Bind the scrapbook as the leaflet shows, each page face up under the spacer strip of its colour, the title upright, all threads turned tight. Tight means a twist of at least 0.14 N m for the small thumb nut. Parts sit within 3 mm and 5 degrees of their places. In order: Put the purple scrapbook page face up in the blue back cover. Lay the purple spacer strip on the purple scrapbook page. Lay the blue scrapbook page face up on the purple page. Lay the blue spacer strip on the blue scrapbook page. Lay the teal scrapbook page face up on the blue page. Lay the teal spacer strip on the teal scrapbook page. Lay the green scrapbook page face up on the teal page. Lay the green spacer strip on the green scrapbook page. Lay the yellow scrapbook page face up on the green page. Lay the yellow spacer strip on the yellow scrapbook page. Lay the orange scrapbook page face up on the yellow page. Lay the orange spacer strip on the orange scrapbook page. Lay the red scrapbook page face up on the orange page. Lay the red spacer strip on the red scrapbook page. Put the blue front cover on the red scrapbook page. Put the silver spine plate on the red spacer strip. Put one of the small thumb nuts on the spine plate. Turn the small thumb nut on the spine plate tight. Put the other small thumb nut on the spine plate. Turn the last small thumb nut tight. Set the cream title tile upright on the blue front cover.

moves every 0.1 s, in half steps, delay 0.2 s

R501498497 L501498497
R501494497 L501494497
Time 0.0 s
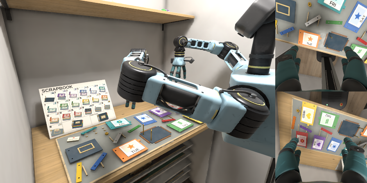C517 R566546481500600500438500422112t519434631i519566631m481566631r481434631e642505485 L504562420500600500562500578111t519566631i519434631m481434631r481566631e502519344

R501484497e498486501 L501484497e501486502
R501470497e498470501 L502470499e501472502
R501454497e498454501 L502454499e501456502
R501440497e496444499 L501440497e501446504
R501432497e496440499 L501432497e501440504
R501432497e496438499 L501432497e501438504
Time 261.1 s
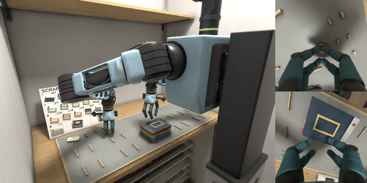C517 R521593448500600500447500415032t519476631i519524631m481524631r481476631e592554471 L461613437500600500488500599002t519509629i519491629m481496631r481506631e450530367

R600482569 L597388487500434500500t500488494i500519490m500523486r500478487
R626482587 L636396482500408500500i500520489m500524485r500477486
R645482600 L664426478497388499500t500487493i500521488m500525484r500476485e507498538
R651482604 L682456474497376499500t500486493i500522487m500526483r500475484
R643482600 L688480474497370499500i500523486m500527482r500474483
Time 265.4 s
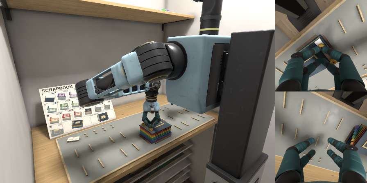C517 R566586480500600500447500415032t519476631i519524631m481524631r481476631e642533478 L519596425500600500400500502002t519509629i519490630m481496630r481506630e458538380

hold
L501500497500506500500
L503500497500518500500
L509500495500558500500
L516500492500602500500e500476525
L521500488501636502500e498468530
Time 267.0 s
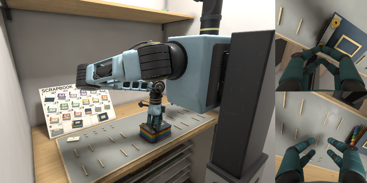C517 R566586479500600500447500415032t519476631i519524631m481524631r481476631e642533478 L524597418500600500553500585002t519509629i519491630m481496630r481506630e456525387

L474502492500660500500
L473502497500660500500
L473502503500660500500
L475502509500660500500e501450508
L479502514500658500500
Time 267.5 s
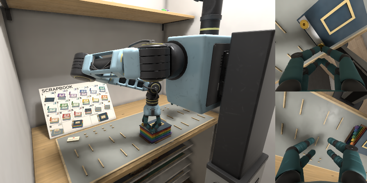C517 R566586479500600500447500415032t519476631i519524631m481524631r481476631e642533478 L519597415500600500599500490002t519509629i519491629m481496630r481506630e454516387

L483502517500658500500
L486500522501658502500
L492500524501660502500
L498500524501660502500
L504502524500660500500e525466534
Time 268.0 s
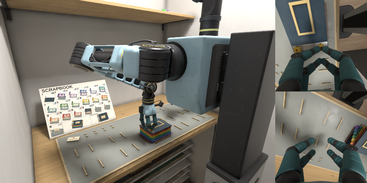C517 R566586480500600500447500415032t519476631i519524631m481524631r481476631e642534478 L515597419500600500536500407002t519509629i519491629m481496630r481506630e454506389

L508502523500652500500e524474532
L510502516500610500500e520478527
L507502508500564500500e509490514
hold
hold
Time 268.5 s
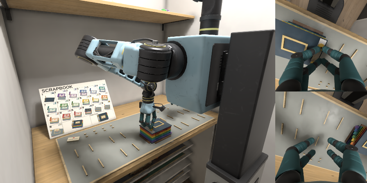C517 R566586480500600500447500415032t519476631i519524631m481524631r481476631e642533478 L515597423500600499443500418002t519509629i519491629m481496630r481506630e458500394

hold
hold
L501500497500500500500
hold
hold
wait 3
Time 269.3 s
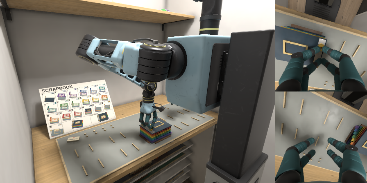C517 R566586480500600500447500415032t519476631i519524631m481524631r481476631e642533478 L516597423500600499437500423002t519509629i519491629m481496630r481506630e459500395

Lm500531476r500469477
Lm500530476r500470477
Li500529481
Lt499484491i500526484m500525480r500475481
Lt499494497i500513494m500508492r500491493
L501500497503498501500t500504501i500497500m500489500r500510500
Lt500508502i500492502m500483502r500516502
Lt500509502i500491502
L499502498500500500500t500508502i500491502m500491502r500508502
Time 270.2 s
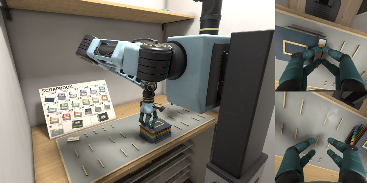C517 R566586480500600500447500415032t519476631i519524631m481524631r481476631e642533478 L516597423500600500437500422003t519511629i519491629m481492629r481510629e459500395

Lt500502501i500497501m500497501r500502501
L499500498t500499500r500499500
L499498496500490500500i500501500m500501500
L498494494500474500500r500498500
L494494489500442500500m500502500
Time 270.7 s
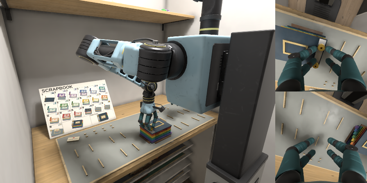C517 R566586480500600500447500415032t519476631i519524631m481524631r481476631e642533478 L516597423500600500437500422019t519518631i519482631m481480631r481520631e459500395

L494492483500402500500
L494494477500372500500r500499500
L497496473500354500500
L503500471500348500500m500501500r500499500
L508500474500344500500e487528481
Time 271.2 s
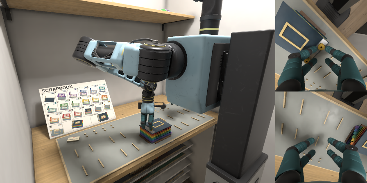C517 R566586480500600500447500415032t519476631i519524631m481524631r481476631e642533478 L515596421500600500488500401018t519517631i519483631m481482631r481518631e456502392

L513500476500344500500e489534487
L518500479500344500500e494536489
L520500485501344502500
L523500488500344500500
L525500493500344500500
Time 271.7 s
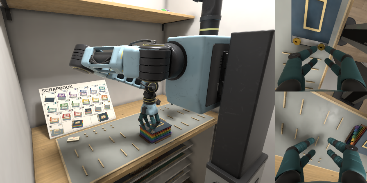C517 R566586480500600500447500415032t519476631i519524631m481524631r481476631e642533478 L517596416500600500582500442018t519517631i519483631m481483631r481517631e454508388

L525500498500344500500
L525500504500344500500e508544504
L522500509501344502500
L520500514501344502500
L517500517501344502500
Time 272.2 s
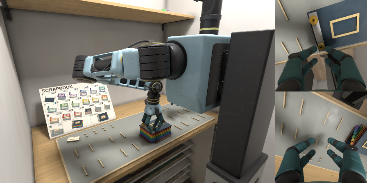C517 R566586480500600500447500415032t519476631i519524631m481524631r481476631e642533478 L522596416500600500589500545018t519517631i519483631m481483631r481517631e454518388

L511500519502344499500
L507500521502344499500e509538495
L501500521502344499500
L495500521500344500500
L490498520500344500500
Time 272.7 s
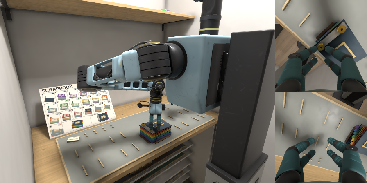C517 R566586480500600500447500415032t519476631i519524631m481524631r481476631e642533478 L524596420500600500502500600018t519517631i519483631m481483631r481517631e456526388

L485500518500344500500
L481500513500344500500
L478500510500344500500e500528475
L479502505501360502500
L481502500501384502500
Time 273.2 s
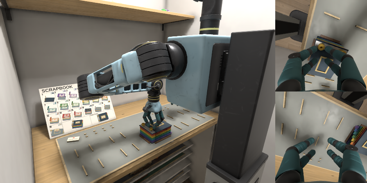C517 R566586480500600500447500415032t519476631i519524631m481524631r481476631e642533478 L522596424500600499413501549018t519517631i519483631m481483631r481517631e457534384

L487504498500420500500
L493502498500454500500
hold
L499500498
hold
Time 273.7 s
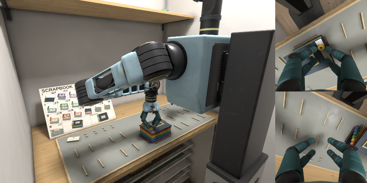C517 R566586480500600500447500415032t519476631i519524631m481524631r481476631e642533478 L519597425500600499401500486018t519517631i519483631m481483631r481517631e457538380

hold
L501506497500506500500t500499500i500502500m500501500r500499500
L503512497500520500500t500494498i500510497m500509497r500491497
L510512499500560500500t500497500i500503500m500503500r500497500
L518508496502602499500t500495498i500508497m500508497r500493497
L521506493502632499500m500505498r500496498
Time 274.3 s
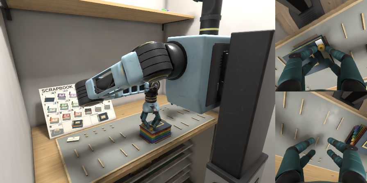C517 R566586480500600500447500415032t519476631i519524631m481524631r481476631e642533478 L519597425500600499401500487014t519516631i519485631m481485631r481515631e457538380

L521504488502648499500e500466530
L519504483500654500500r500498500
L516504480500656500500i500507498
L513504476500658500500
L508504474500658500500
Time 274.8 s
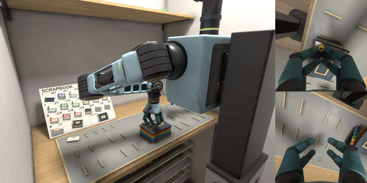C517 R566586479500600500447500415032t519476631i519524631m481524631r481476631e642533478 L523598424500600500424500565013t519515630i519486630m481492628r481509628e458533385

L503504473500658500500e492458513
L497504473500658500500e491456510
L491504474499658498500e489450506
L486504477499658498500
L482504479497658499500
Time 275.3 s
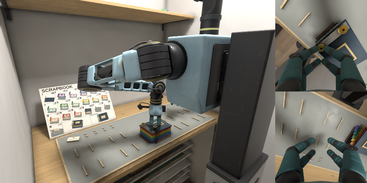C517 R566586479500600500447500415032t519476631i519524631m481524631r481476631e642533478 L524598419499600500522500597013t519515630i519485631m481492628r481508629e457526389

L480504484500658500500
L477504489500656500500
L475504494498656501500
L474504499498658501500
L476504504498658501500e501450508
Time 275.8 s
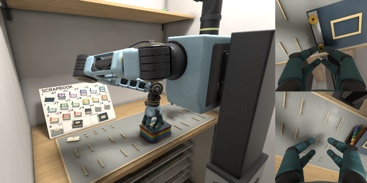C517 R566586480500600500447500415032t519476631i519524631m481524631r481476631e642533478 L521598416500600501597500526013t519515630i519485631m481492628r481508629e455516389

L478504510498658501500e504450511
L481502513498656501500e507452514
L485502518498658501500i500510496m500501499r500499499e516458522
L488502521498658501500t500495499i500512496m500503499r500497499e517458524
L495504523500658500500
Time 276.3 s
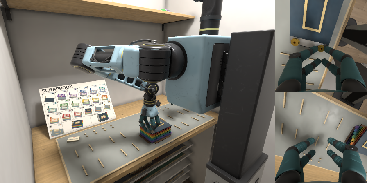C517 R566586480500600500447500415032t519476631i519524631m481524631r481476631e642533478 L516598417500600501568500427013t519515630i519485631m481492628r481508629e455507390

L500504523500656500500
L505504521500656500500
L509504520501650502500
L508504512501610502500r500498499
L505504507501564502500t500494498
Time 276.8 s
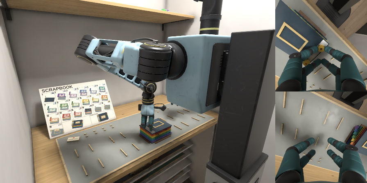C517 R566586480500600500447500415032t519476631i519524631m481524631r481476631e642533478 L515598422501600500468500405013t519515630i519486631m481493628r481507628e458500394

hold
hold
L499504498t499494498
Li501511496
Li501511496
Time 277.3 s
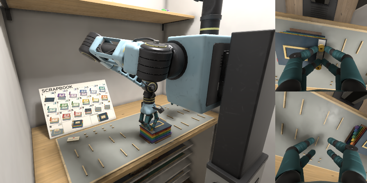C517 R566586479500600500447500415032t519476631i519524631m481524631r481476631e642533478 L516598424500600500427500431013t519515630i519486631m481493628r481507628e461498397

L499502498500498500500t500497499i501506498m500499500r500501500
L497496497500484500500t500499500i500502499
L495490493500464500500t500501500i500499500
L492486488502424499500i500499500
L491488480503386501500
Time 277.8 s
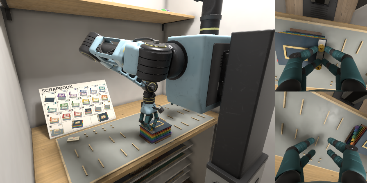C517 R566586480500600500447500415032t519476631i519524631m481524631r481476631e642533478 L516598424500600499428500430014t519515630i519485631m481493628r481508628e461498397

L491492475500360500500i500499500m500496501r500504501e477512472
L496496472500348500500m500493502r500506502
L501498474500344500500t500501500i500499500m500493502r500507502
L508500474500342500500t500501501m500494502
L512500475500340500500r500504501
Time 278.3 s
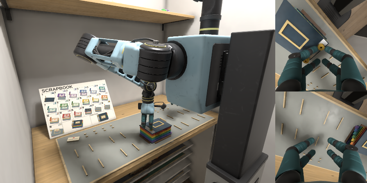C517 R566586479500600500447500415032t519476631i519524631m481524631r481476631e642533478 L515596421500600500494500400015t519516630i519484631m481489629r481511629e457499393

L517500477500340500500
L519500483500340500500e496538495
L523500488500342500500
L525500493500342500500
L525500500500340500500
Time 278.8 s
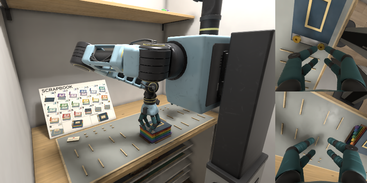C517 R566586480500600500447500415032t519476631i519524631m481524631r481476631e642533478 L517596416500600500586500450017t519517631i519483631m481484631r481516631e454507389

L525500504500340500500
L522500509500340500500
L520500514501342502500e511544507
L517500517501342502500e508540504
L512500521501340502500e506540500
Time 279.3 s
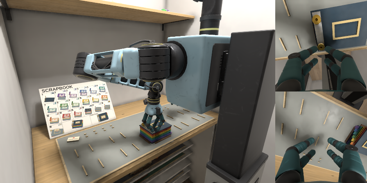C517 R566586480500600500447500415032t519476631i519524631m481524631r481476631e642533478 L522596416500600500584500554017t519517631i519483631m481484631r481517631e455516389

L505500521502340499500e506540494
L500500523502340499500
L495500521502342499500
L490500520500342500500
L484500516500342500500
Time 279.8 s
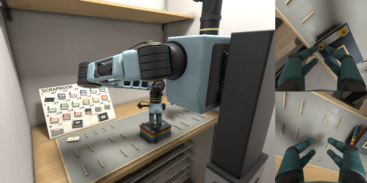C517 R566586480500600500447500415032t519476631i519524631m481524631r481476631e642533478 L524596421500600500489500599017t519517631i519483631m481484631r481517631e457524389

L481500513500340500500e498530475
L477500508500344500500
L478502504500366500500
L483504500500396500500
L489504500500434500500
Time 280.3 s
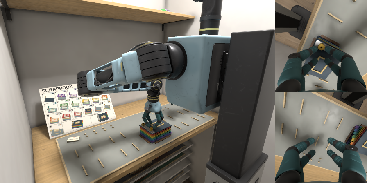C517 R566586480500600500447500415032t519476631i519524631m481524631r481476631e642533478 L521596425500600500406500535017t519517631i519483631m481484631r481517631e457532385

hold
hold
hold
hold
hold
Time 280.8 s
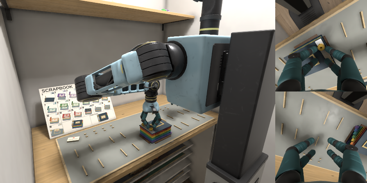C517 R566586480500600500447500415032t519476631i519524631m481524631r481476631e642533478 L519597425500600499401500488017t519517631i519483631m481484631r481517631e456535382

L501506497501506502500t500497499i500503499m500503499r500497499
L503512497501518502500t500491496i500513495m500513495r500487495
L509512497500558500500t500496499i500505499m500505499r500495499
L517508494500602500500t500496499i500507498m500506498r500494498e502480523
L520506491500634500500e504474528
L521506488500648500500i500505499m500502500r500498500e502468531
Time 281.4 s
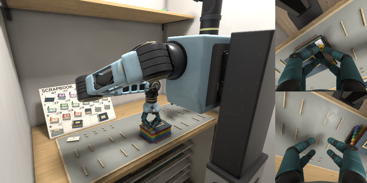C517 R566586480500600500447500415032t519476631i519524631m481524631r481476631e642533478 L520598425500600500400500499008t519513629i519488629m481491628r481509628e457534383

L519506483500654500500t500496499i500505499r500498500e501466527
L515506478500656500500t500495499i500506498m500502499r500497499
L510506475499658498500t500494498i500508497m500504498r500496498
L505506473499658498500t500494498i500509497m500505498r500495498
L501506472499658498500t500493498i500509497m500506498r500494498
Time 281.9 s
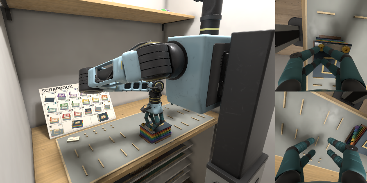C517 R566586479500600500447500415032t519476631i519524631m481524631r481476631e642533478 L524598423499600500443500582007t519512629i519489629m481493628r481507628e457528388

L496506472499656498500i500510497e492456507
L491508474499656498500t500496499i500508497m500504498r500496498
L486508477499656498500t500498499i500506498m500502499r500498499
L481508481499658498500t499500500i500503499m500499500r500501500
L478508485500658500500t500501501i500501500m500498501r500503501
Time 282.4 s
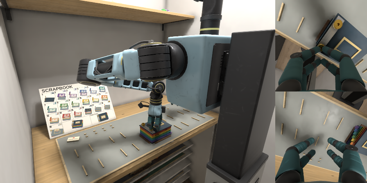C517 R566586479500600500447500415032t519476631i519524631m481524631r481476631e642533478 L524598418499600500546500589003t519510629i519490629m481494628r481506628e457520391

L475508490498658501500r500502501e497450503
L475508494498656501500t500500501i500503500m500501500r500499500
L475508500498656501500m500501500r500499500
L475508507498656501500i500503500
L477508512498658501500t500501501i500501500m500498500r500502500
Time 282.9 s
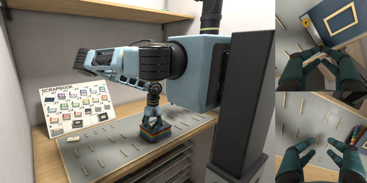C517 R566586479500600500447500415032t519476631i519524631m481524631r481476631e642533478 L520598416500600501600500501003t519509629i519490628m481492629r481508629e455510391

L480508515498658501500t500502501i500500501m500497501r500503501
L486508520498658501500t500503501i500499501m500496501r500504501
L491508522499656503500i500498501e525462529
L495508523499656503500t500502501i500499501m500499500r500501500
L502508523499656503500t500500501i500503500m500504499r500496499
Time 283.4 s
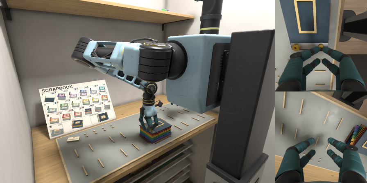C517 R566586479500600500447500415032t519476631i519524631m481524631r481476631e642533478 L515598418501600501548500412003t519510629i519490629m481490629r481510629e456502391

L506508523499656503500t500497499i500506498m500507497r500492497
L511508519501650502500i500507498m500507497
L510508511501610502500t500497500i500505499m500504499r500496499
L506508504t500498500i500504499m500501500r500499500
hold
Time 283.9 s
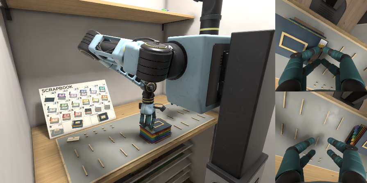C517 R566586480500600500447500415032t519476631i519524631m481524631r481476631e642533478 L516598423501600500447500416003t518510629i519491628m481493628r481507628e461495397

Lt500499500i500502500m500499500r500501500
Lt500501501i500500501m500497501r500503501
Lt500502501i500499501m500496501r500504501
L499508498i500498501
L497500497501486502500t500503501i500497501m500497501r500504501
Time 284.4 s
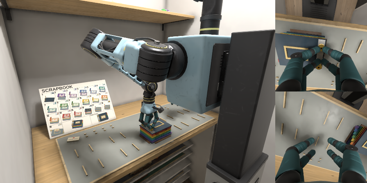C517 R566586480500600500447500415032t519476631i519524631m481524631r481476631e642533478 L516598424500600499426500433003t518510629i519491629m481492629r481508629e463494399

L495494493501464502500t500505502i500494502m500495501r500505501
L491492486503424501500t500506502i500493502m500494501r500506501
L489492481502386499500t500506502i500493502m500495501r500505501e479502476
L491494475502360499500m500497501r500503501
L495496474500348500500
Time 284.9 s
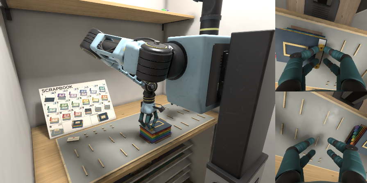C517 R566586480500600500447500415032t519476631i519524631m481524631r481476631e642533478 L516597423500600499438499421011t518514630i519487630m481486630r481514630e462495398

L501498472500342500500
L507500472500340500500
L512500475500340500500
L515500478500340500500e487538488
L519500483500340500500e491538493
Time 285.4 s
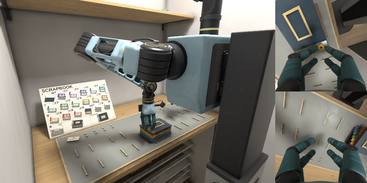C517 R566586480500600500447500415032t519476631i519524631m481524631r481476631e642533478 L515596419500600500535500406018t518517631i519483631m481483631r481517631e457498393

L523500488500340500500e497542499
L525500493500340500500e499542503
L527500497500340500500e500550500
L525500504500340500500e503546503
L522500509500340500500
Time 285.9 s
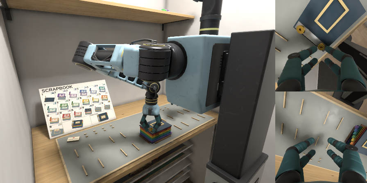C517 R566586480500600500447500415032t519476631i519524631m481524631r481476631e642533478 L519596416500600500599500489018t518517631i519483631m481483631r481517631e456506391

L519500512500340500500
L517500517500340500500
L511500519501340502500
L505500521501342502500
L500500523503342501500e504538492
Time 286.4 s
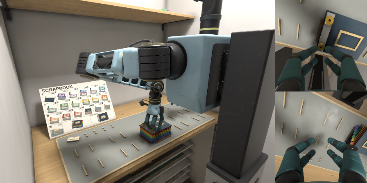C517 R566586480500600500447500415032t519476631i519524631m481524631r481476631e642533478 L523596418500600499554500584018t518517631i519483631m481483631r481517631e456516392

L495500523502340499500e502534489
L490500520502340499500e498532484
L485500518500340500500e497532480
L481500513500340500500e496532476
L478502510500344500500
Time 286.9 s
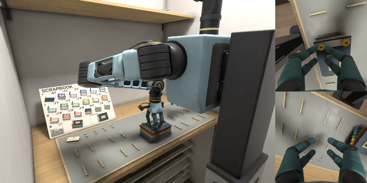C517 R566586480500600500447500415032t519476631i519524631m481524631r481476631e642533478 L524596423500600500449500586018t518517631i519483631m481483631r481517631e457524390

L479502505500366500500
L483504500500396500500
L489504498500434500500
hold
hold
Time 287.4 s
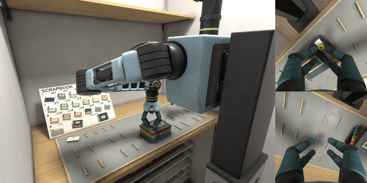C517 R566586480500600500447500415032t519476631i519524631m481524631r481476631e642533478 L520597425500600499400500504018t518517631i519483631m481483631r481517631e456530385

hold
hold
hold
L501504497501506502500t500497499i500503499m500504499r500496499
L504510499501520502500t500491496i500513495m500513495r500487495
L510510499500558500500t500496499i500505499m500505499r500495499
